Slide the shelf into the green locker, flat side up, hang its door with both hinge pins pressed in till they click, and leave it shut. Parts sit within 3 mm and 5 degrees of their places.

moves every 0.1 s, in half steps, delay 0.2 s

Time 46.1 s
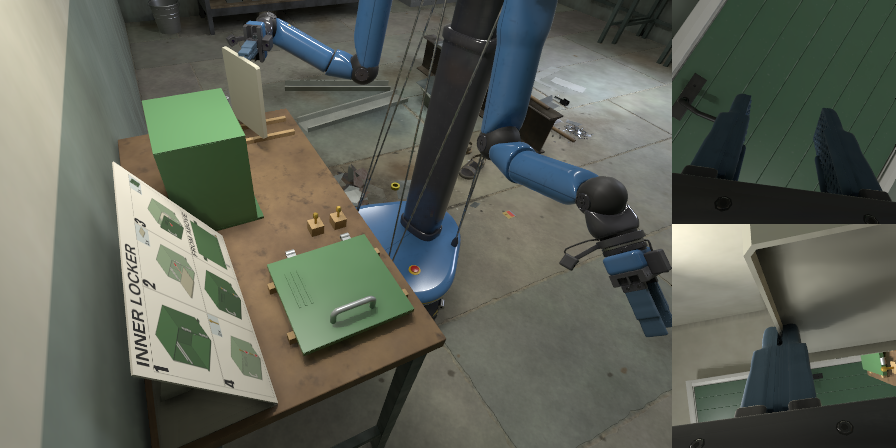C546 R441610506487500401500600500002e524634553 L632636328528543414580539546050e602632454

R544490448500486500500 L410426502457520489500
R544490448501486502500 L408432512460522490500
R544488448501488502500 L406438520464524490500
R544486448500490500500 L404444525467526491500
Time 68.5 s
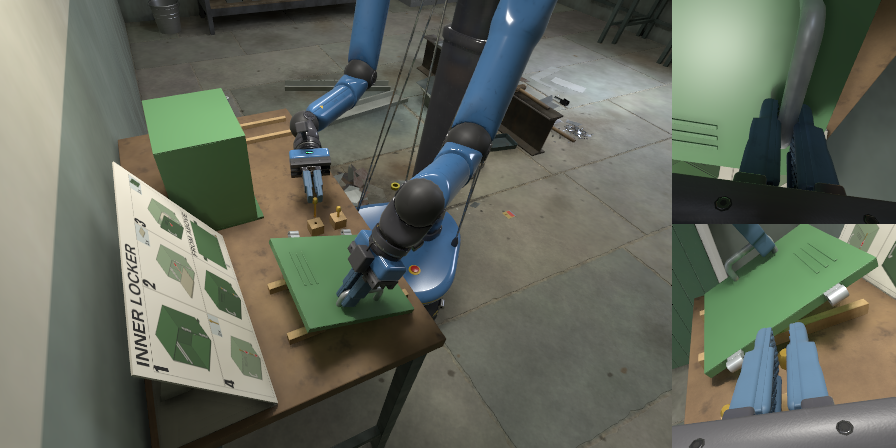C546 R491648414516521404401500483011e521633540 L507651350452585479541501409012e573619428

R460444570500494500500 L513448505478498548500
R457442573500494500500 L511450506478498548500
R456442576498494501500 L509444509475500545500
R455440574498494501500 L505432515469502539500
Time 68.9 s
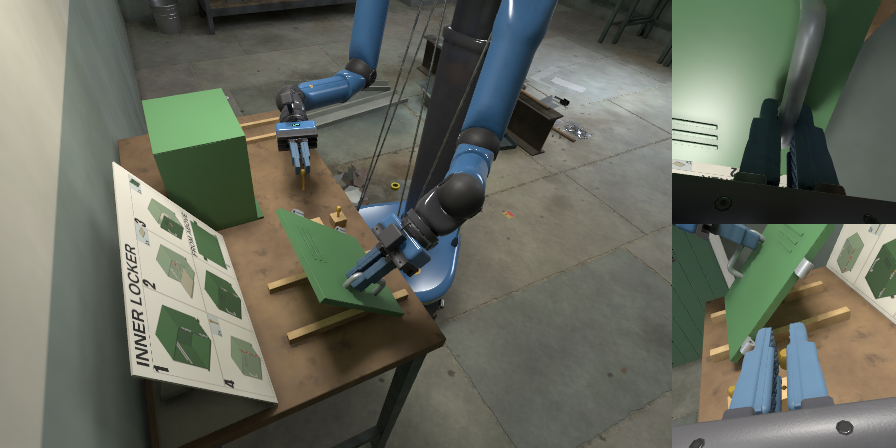C546 R482636427520521404402500480011e521633544 L510639351425558466541500409012e584627440

R455440574500492500500 L499414527466502527500
R453442575500492500500 L488402541464502517500
R450444578500494500500 L474420563470504512500
R448448577500494500500 L466448582480504514500
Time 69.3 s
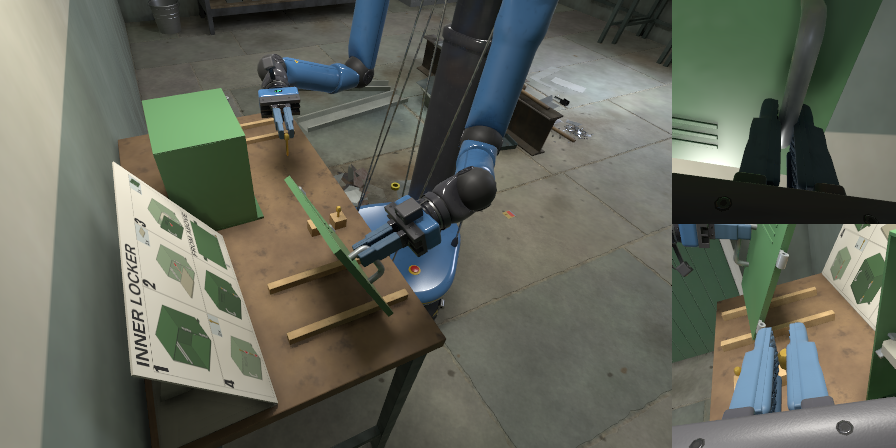C546 R472623443525521405403500475011e519634546 L510623355414528457541486410012e590631450

R443454577498494501500 L460474594489504514500
R442460578498494501500 L456490600497504512500
R437466578500494500500 L456498600501504511500
R434470577500494500500 L455500598501504511500
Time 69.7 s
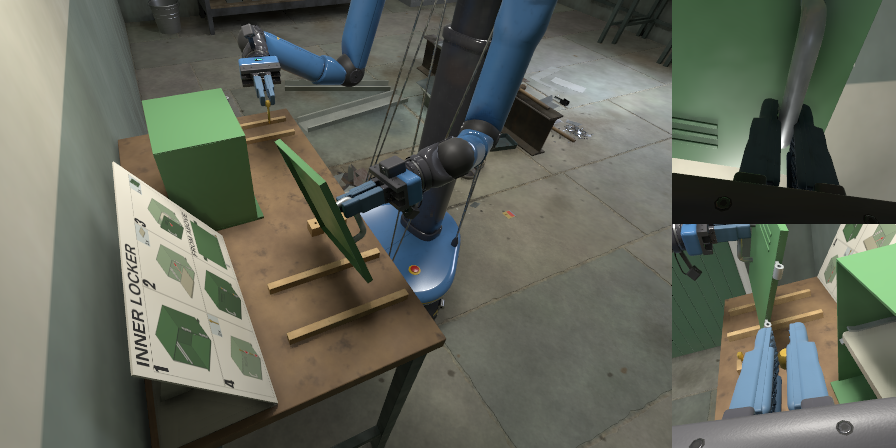C546 R460613461528521406404500471011e512632545 L502614374412514455541475412012e593634462

R435474574 L453504597501504513500
R440476570500496500500 L453510597503504512500
R451480556 L451516594505504511500
R466486540 L449520590507504510500
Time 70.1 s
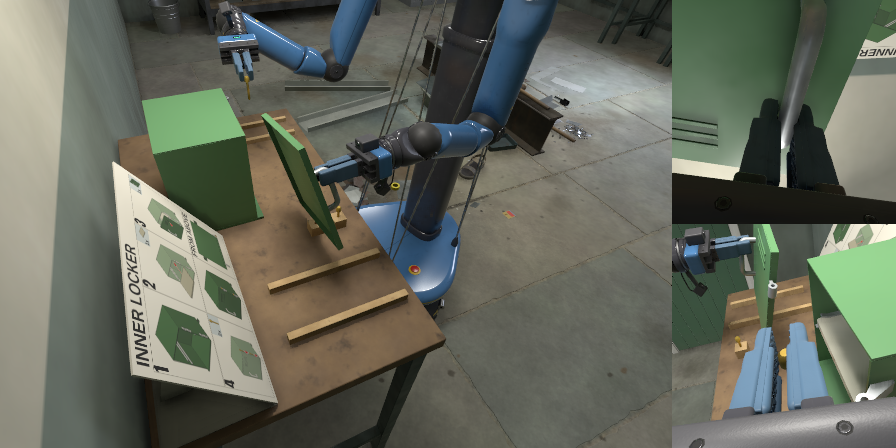C546 R446607477531521407405500468011e500629546 L491616395410507456541478412012e600634472

R483492521498498501500 L453522584509502509500
L455522578511502508500
R502498499500500500500 L459520568509504509500
R502498499 L466518555508504512500
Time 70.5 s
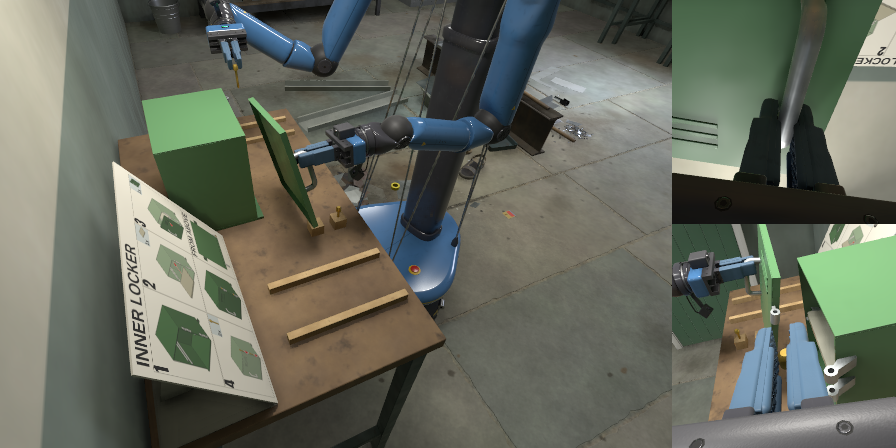C546 R439605485533521408406500466011e492627548 L481621414410503457542484411012e604634474

L469518547508502512500
L471518542507502510500
L477516535505502511500
L480516529503502512500
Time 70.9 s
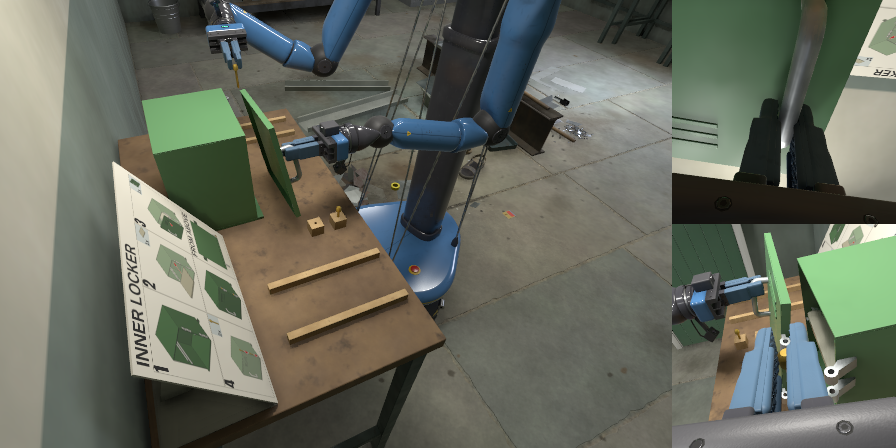C546 R439604484533521408406500466011e492626548 L473626426409499458542491410012e603634473

L481514525504502514500
L482514522506500513500
L482514522506500513500
L480514523504502514500
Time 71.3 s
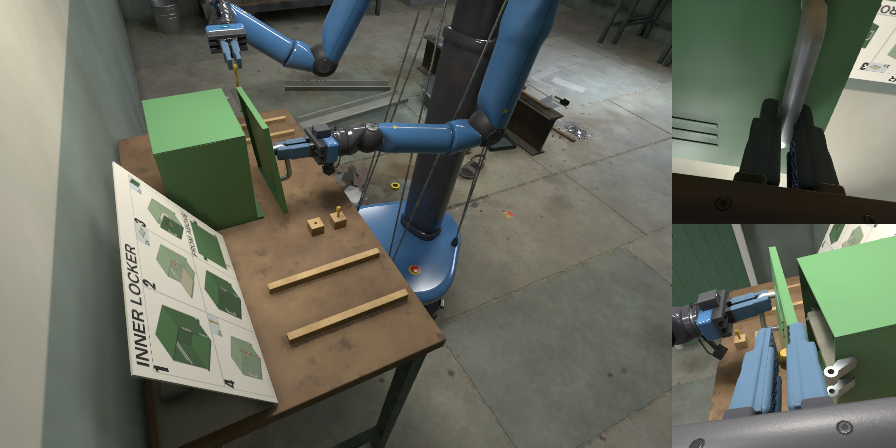C546 R439604484533521408406500466011e492626548 L468630432409492459542495409012e600634472

L480516523503502516500
L488508517
hold
hold
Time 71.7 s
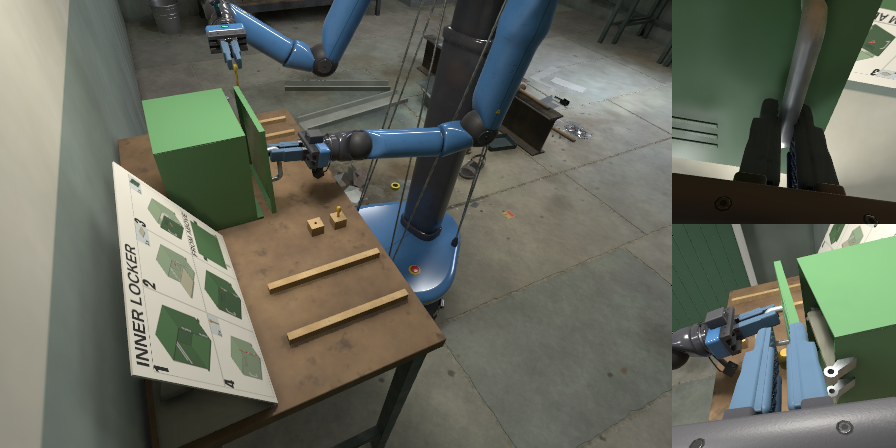C546 R439605484533521408406500466011e492626548 L463634437410484459541500409012e595634471

hold
hold
hold
R501498502
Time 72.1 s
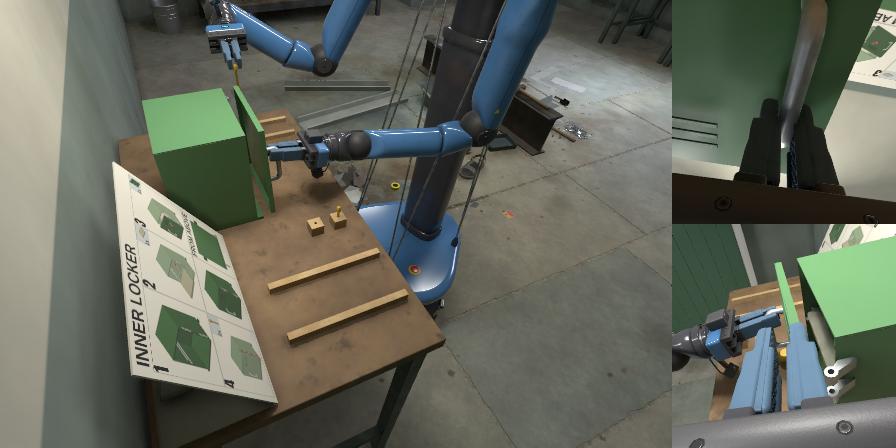C546 R439605484533521408406500466011e492626548 L463634437410485459541500409012e595634471

hold
L501494502
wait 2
L491494495502500508500
L482494491502500510500
L482494491
L489496494502500504500
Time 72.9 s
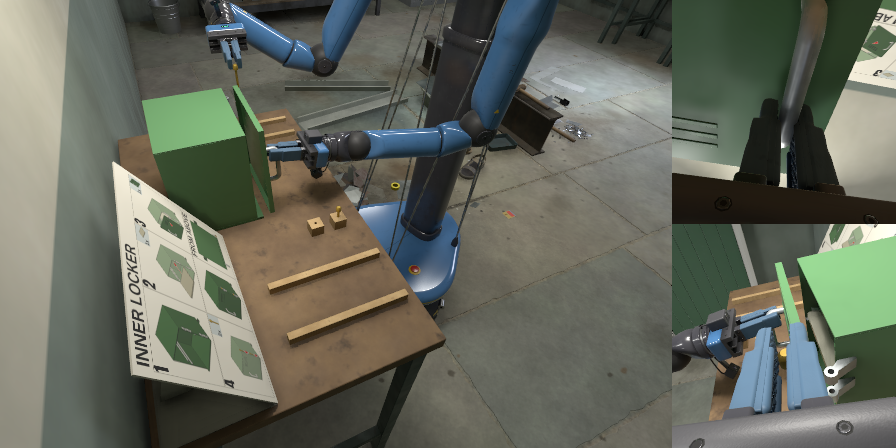C546 R439604485533521408406500466011e492626548 L462634436410483459541501409012e594634471

L495496498
L497496499
L500496500501500502500
L500498500499498503500
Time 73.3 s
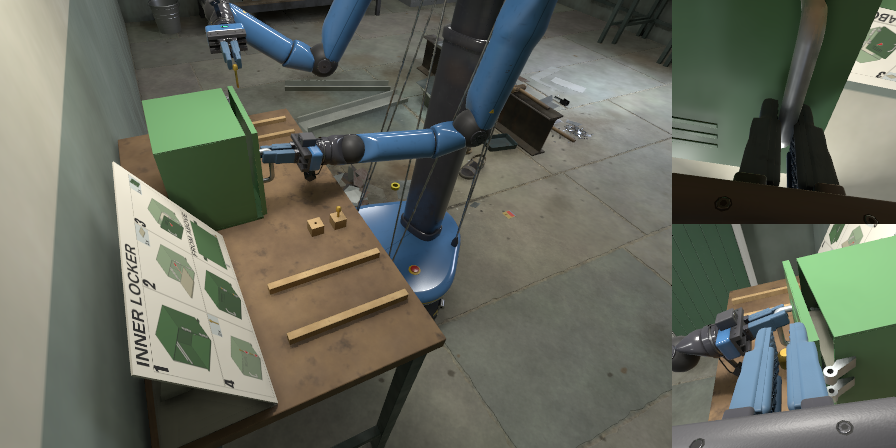C546 R439604484533521408406500466011e492626548 L459634435410481460541501409012e590634470

hold
L498496501499500503500
L497496499
L497496499
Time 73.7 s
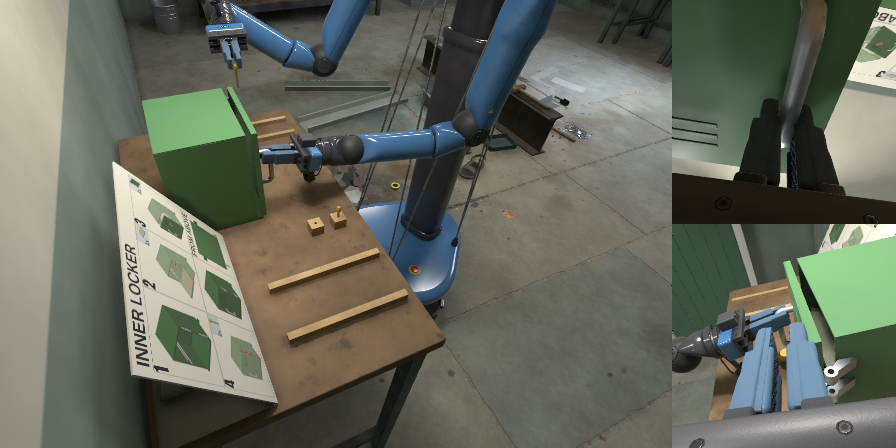C546 R439604485533521408406500466011e492626548 L459635435411481460541501409012e590634470

L495496498503500501500
L492496497
L491494495504500503500
L491494495
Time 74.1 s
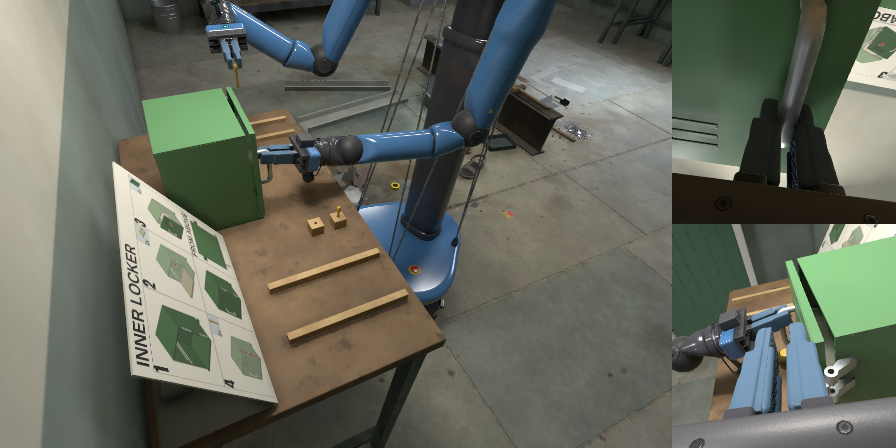C546 R439604485533521408406500466011e492626548 L458635435410481460541500409012e589634470

hold
hold
L500494500502500504500
hold
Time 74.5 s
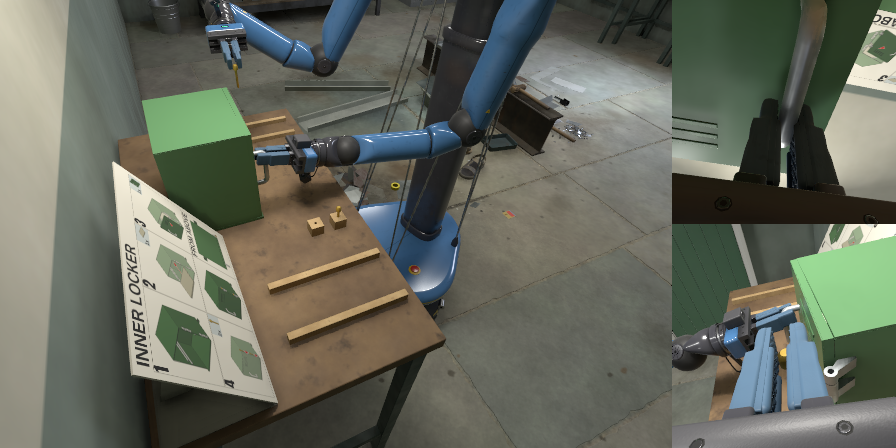C546 R439604485533521408406500466011e492626548 L456635434410481460541501409012e587633470

hold
R494500487500498500500
R485500474
R483500468500498500500
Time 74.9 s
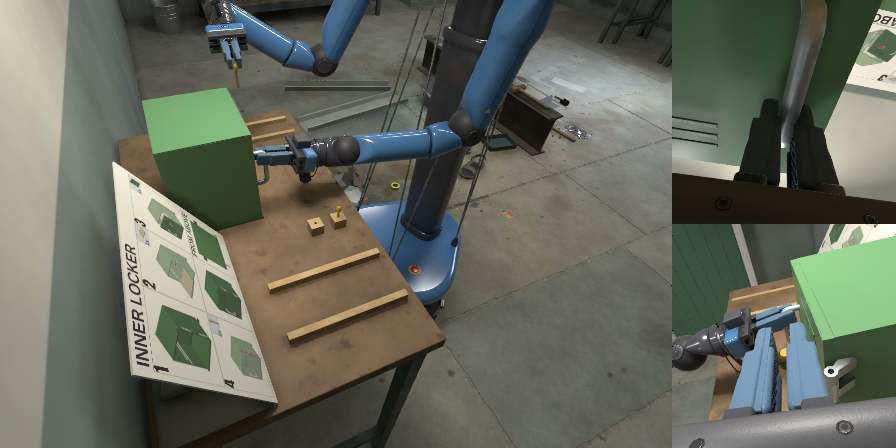C546 R439604485533521408406500466011e492626548 L456635433410481460541501409012e587633469

R483502468502498499500
R482502471502498499500
R484500475500498500500
R493502486
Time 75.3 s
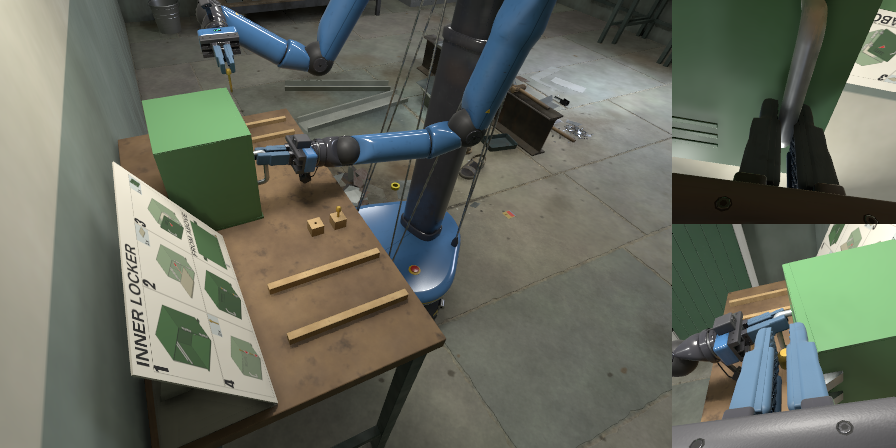C546 R436605478535521409407501464011e487624545 L456635433410481460541501409012e587633469

R500506496
R501510502
R501514502
R503520501
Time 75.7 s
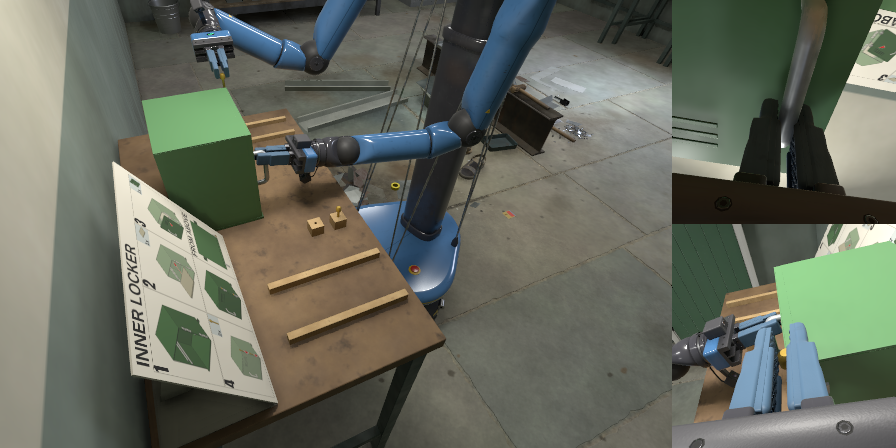C546 R433606474536521409407501464011e485623544 L456635433410481460541501409012e587633469

R503524501
R503526501
R503526501
R503530501
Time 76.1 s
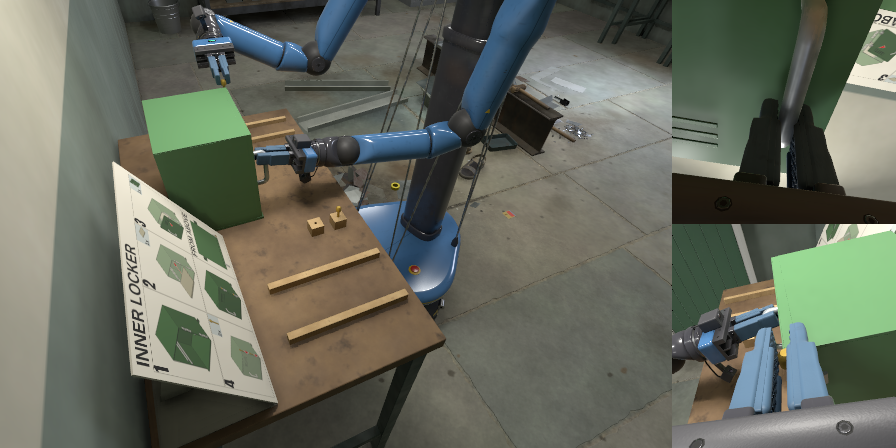C546 R433610474536521409407501464011e487624544 L456634434410481460541501409012e587633469

R503532501
R502538499
R502534499 L498496501
R503522501
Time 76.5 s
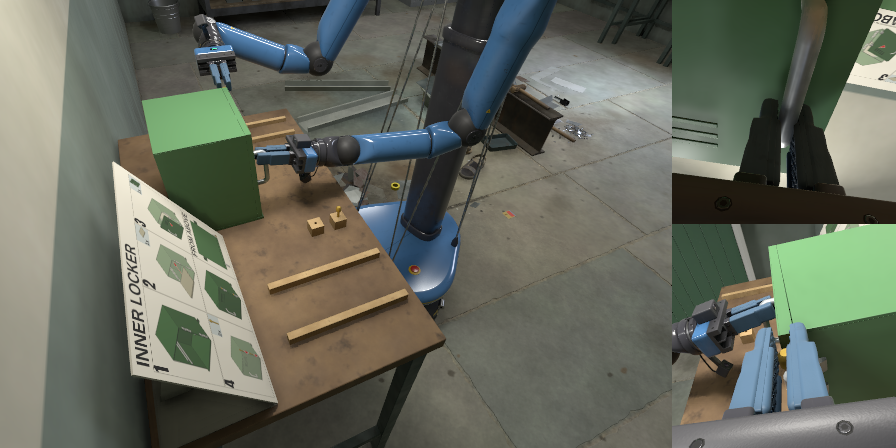C546 R433615474535520409407500464011e488624544 L456634434410481460541501409012e587633469

hold
R503506501
R502498499
hold
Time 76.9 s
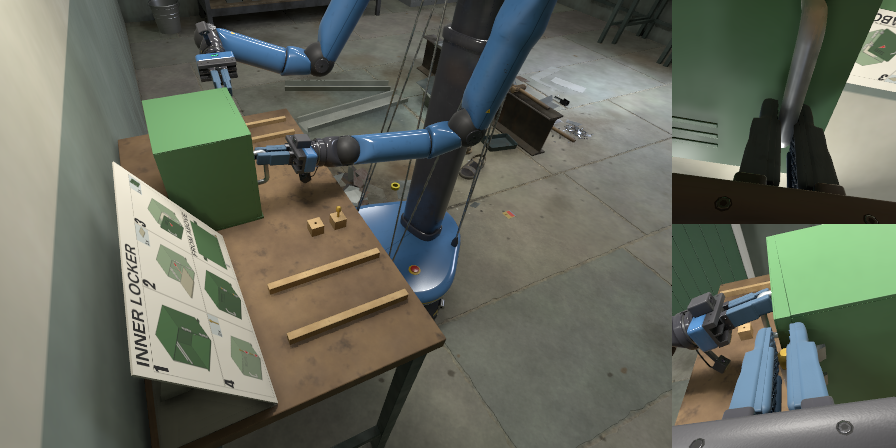C546 R433618474535520409407500464011e489625544 L456634434410481460541501409012e587633469

hold
L501498502
hold
hold
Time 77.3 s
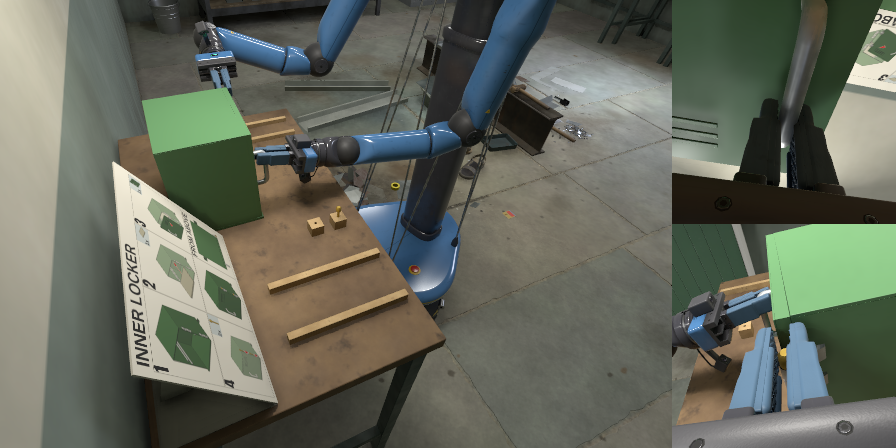C546 R433618474536521409407501464011e488625544 L456634434410481460541501409012e587633469

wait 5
R503498501500500500518 L501498502501500502538
L503498501500500500500
hold
hold
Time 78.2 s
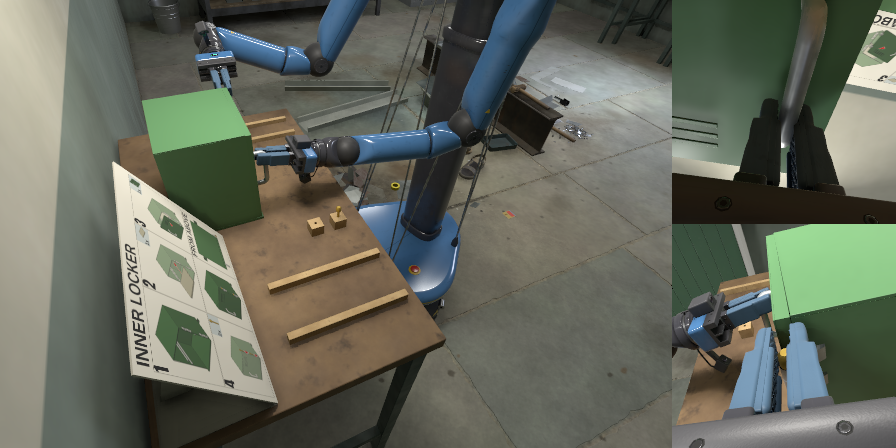C546 R433618474536521409407501464011e488625544 L456635434410481460541501409012e587633469

hold
hold
hold
R495494513 L511496506
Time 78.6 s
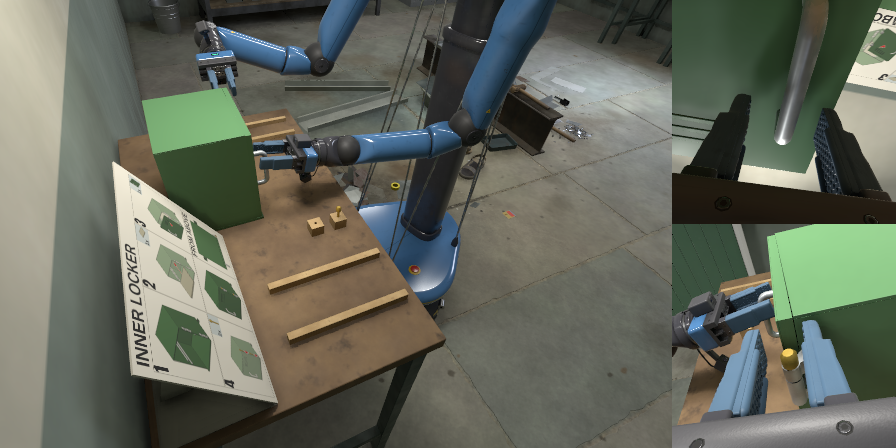C546 R434618474536521409407501464029e489625544 L456634434410481460541501409050e587633470

R488488532 L531490514
R496490544 L546484514501500497500
R513500547500502500500 L553480504503498492540
R533514538 L545480492504498489540
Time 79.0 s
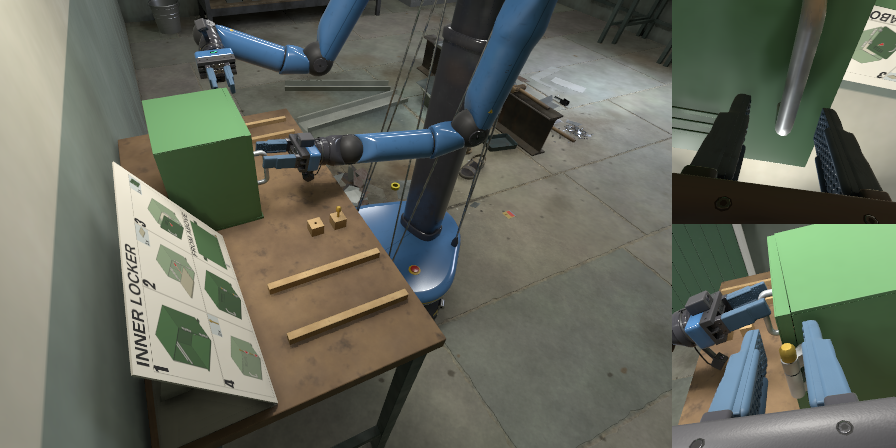C546 R432617478536521409407501464029e487624545 L459634435410481460541501409050e591634470

R548526522500504500500 L532482487506500489540
R552530513 L522482485505500491540
R555532510498504501500 L518484483505500491540
R554532508498504501500 L518484483504500489527
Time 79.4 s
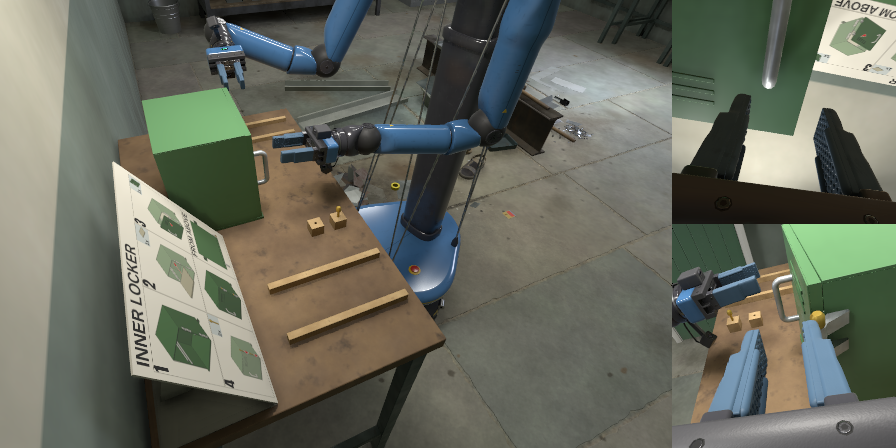C546 R438620486534521408406501466029e495628549 L469630434410490459542501409053e601634472

R555530505500504500500 L518484483504500489500
R553528500500504500500 L521486479506500489500
R549526491500504500500 L526486475507498486500
R545526483500504500500 L527486472507498481500
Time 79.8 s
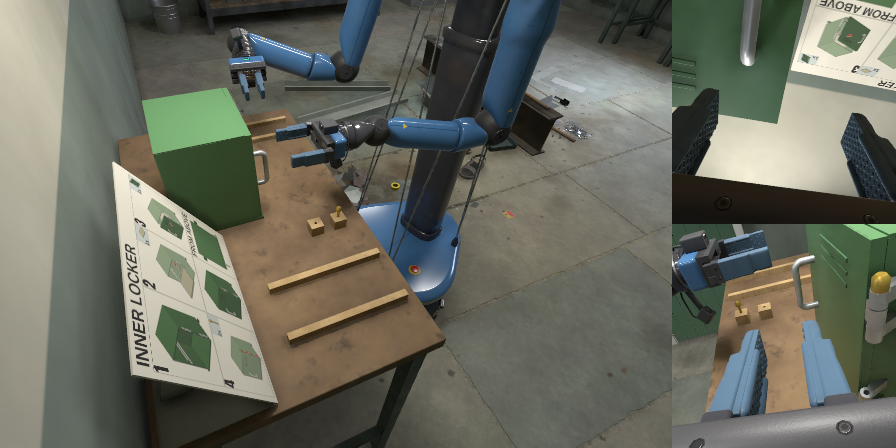C546 R450627488530521407405500469029e510632551 L473627431409498458541501409094e604634473

R543524480 L528486469507500481500
R548526466500504500500 L536490454512498474500
R558530444500504500500 L551496430519496465500
R562530429500504500500 L557504414521496459500
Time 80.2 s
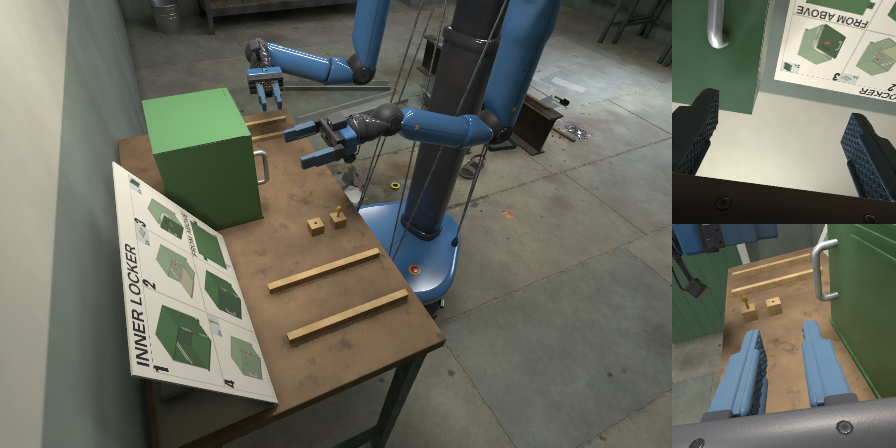C546 R461633484527521406404500472029e523634552 L479624425410512458542501409094e606634474

R558528422500506500500 L556514408520496458500
R557528418 L554520407520494458500
R555528419499504498500 L553522409520492458500
R555528419499506498500 L546518423518494463500
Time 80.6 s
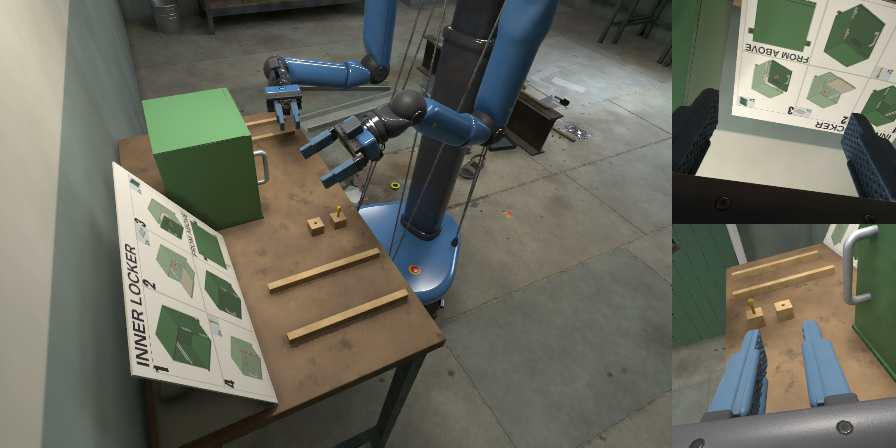C546 R474639470524521405403500475029e534634555 L491625407419543460545502410094e598634471

R556528421500506500500 L536512441513494472500
R556526421 L523508465508496483500
R558526420500504500500 L509502487504498494500
R556526421500506500500 L501500497
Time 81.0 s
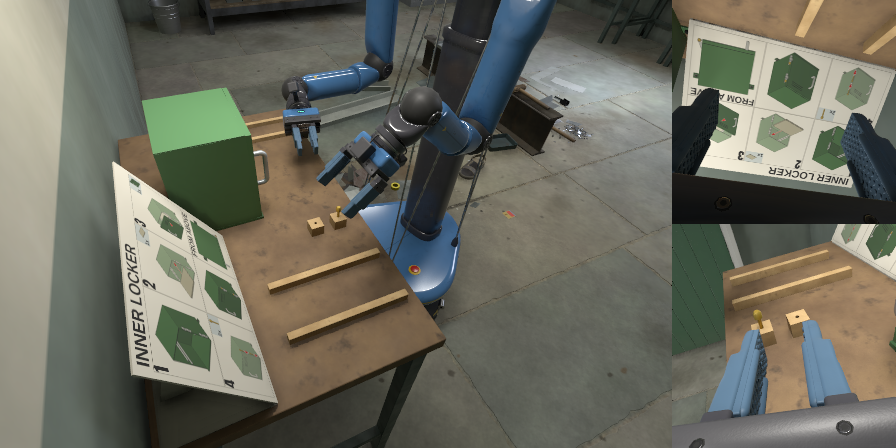C546 R487646452521521404402500479029e536634559 L501628391435568465548501412094e586632459

R552526423500506500500
R545522435
R533514452500502500500
R520508471
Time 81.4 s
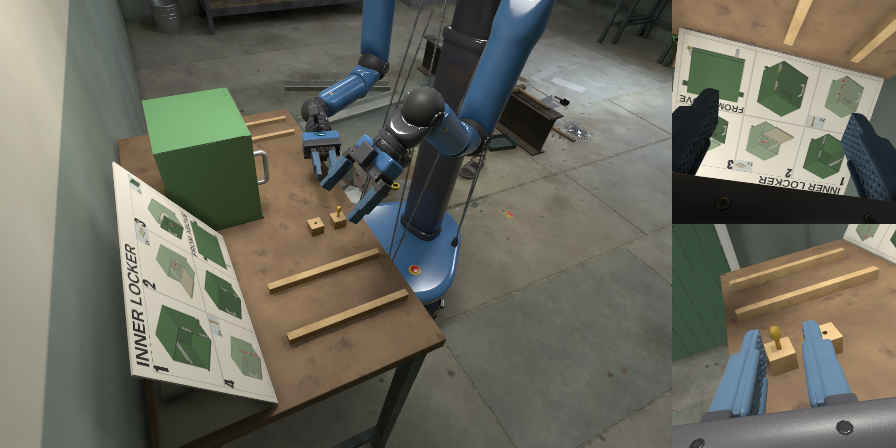C546 R499652434517521404402500482029e531634558 L502629389437570466549501413094e585632457

R507502488
hold
hold
R501508488
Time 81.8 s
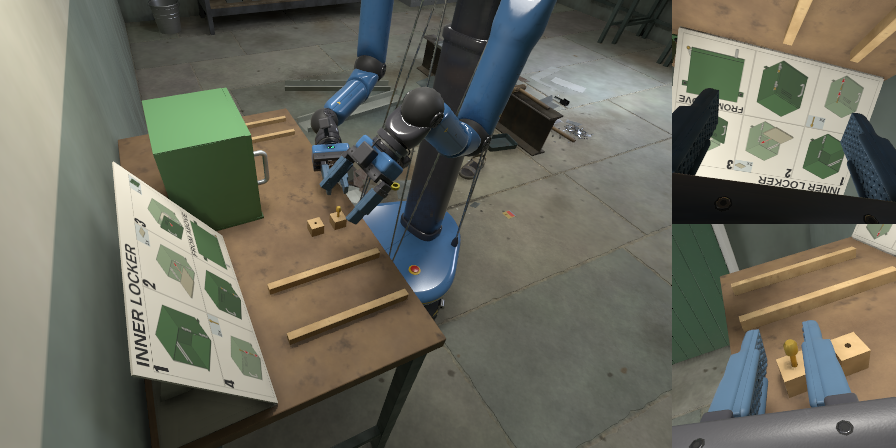C546 R504654427516521404401500483029e529634555 L502629389437570466549501413094e585632457

R502514477
R503518474
R503518474498502501500
R504516476
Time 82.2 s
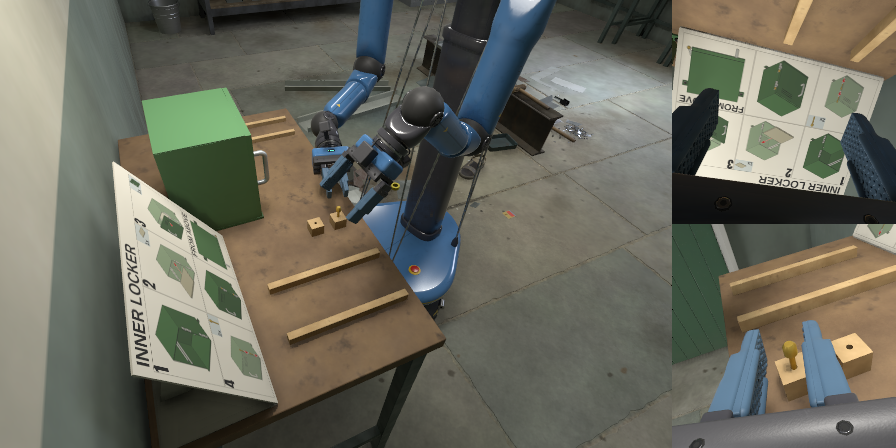C546 R504656425517521404401500483029e528634553 L502629389437570466549501413094e585632457

R503514479
R500508487
hold
R500500500
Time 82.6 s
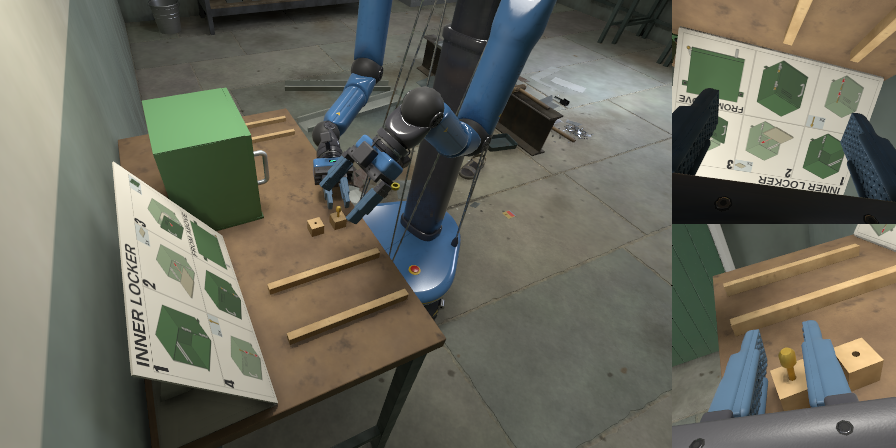C546 R505660419516520403401500484029e526634549 L502629389437570466549501413094e585632457

R501500502500500500470
hold
hold
hold
hold
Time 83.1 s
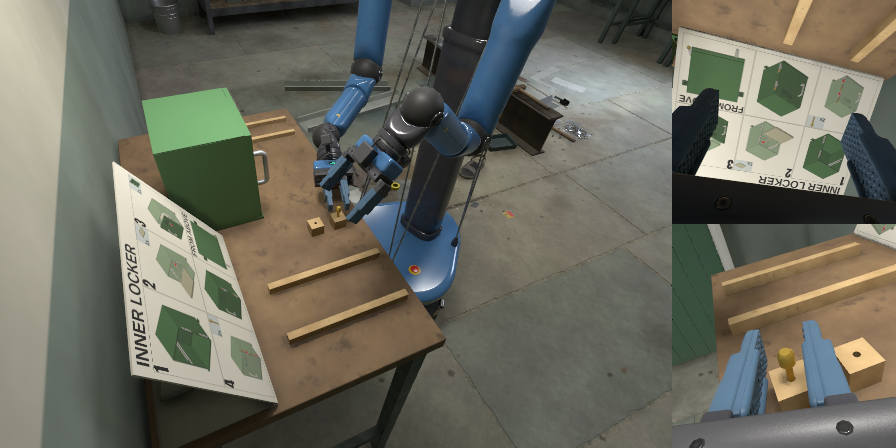C546 R505660419516520403401500484028e526634548 L502629389437570466549501413094e585632457

hold
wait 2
R500480500
R500460500
R500452500
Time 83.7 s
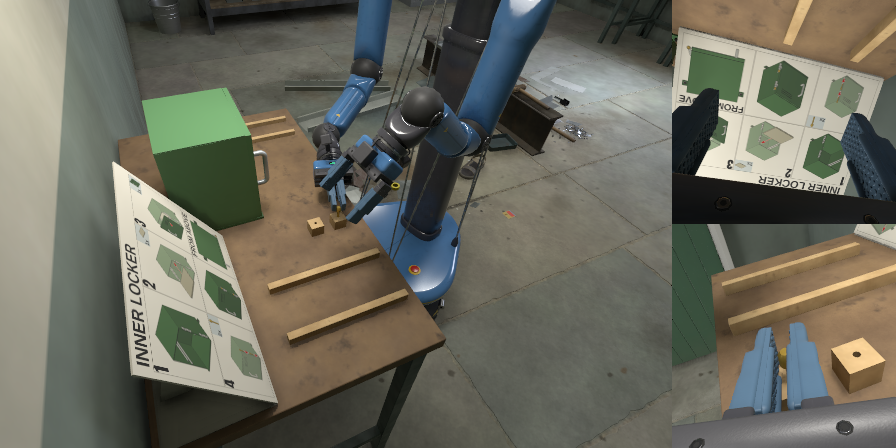C546 R505660419516520403401500484011e526634548 L502629389437570466549501413094e585632457

R497454504
R486460518
R470470536500498500500
R454478557499496498500
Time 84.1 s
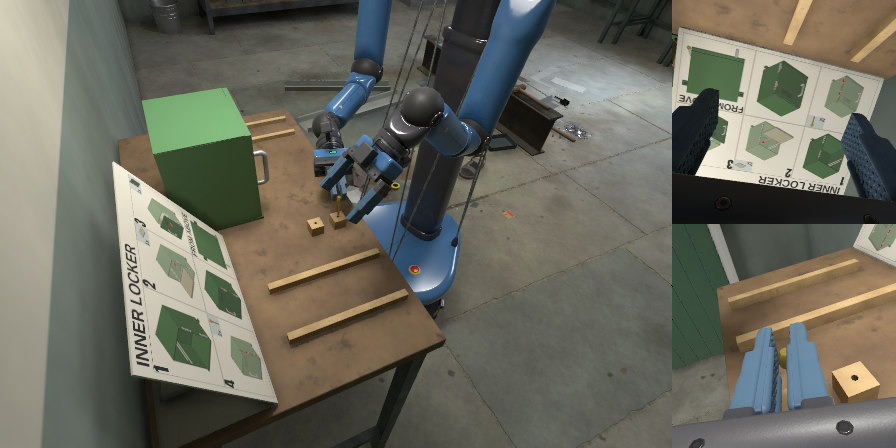C546 R505650419516520403401500484011e527634549 L502629389437570466549501413094e585632457

R441482572499494498500
R434486581500494500500
R432486582498494501500
R433486580498494501500
